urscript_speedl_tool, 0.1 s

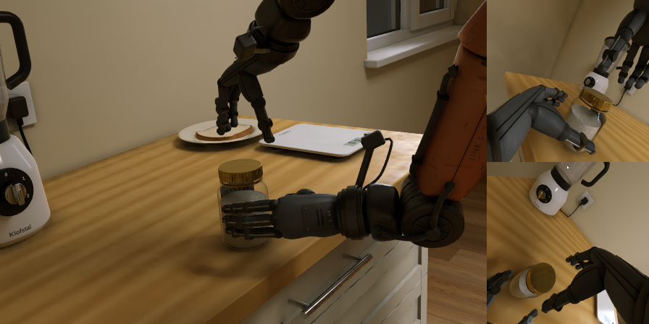R -16 187 705, 0 100 0, -67 0 74, 78, tips 13 -7 104, 18 82 106, 4 85 105, -10 86 102. L -2 282 667, -57 23 79, 82 10 56, 81, tips 13 11 103, 18 -89 104, 4 -90 105, -10 -90 102. Camera 1250, -3 31 95, 100 9 0

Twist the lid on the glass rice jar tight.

speedl(in_tool([-0.120, -0.019, -0.136, 0.00, 0.00, 0.00]), a=5) # right
rq_move(6) # right
set_thumb([0.000, 0.000, 0.000]) # right
set_index([0.000, 0.000, 0.000]) # right
set_middle([0.000, 0.000, 0.000]) # right
set_ring([0.000, 0.000, 0.000]) # right
speedl(in_tool([0.021, -0.002, -0.173, 0.00, 0.00, 0.00]), a=5) # left
rq_move(0) # left
set_thumb([0.000, 0.000, 0.000]) # left
set_index([0.000, 0.000, 0.000]) # left
set_middle([0.000, 0.000, 0.000]) # left
set_ring([0.000, 0.000, 0.000]) # left
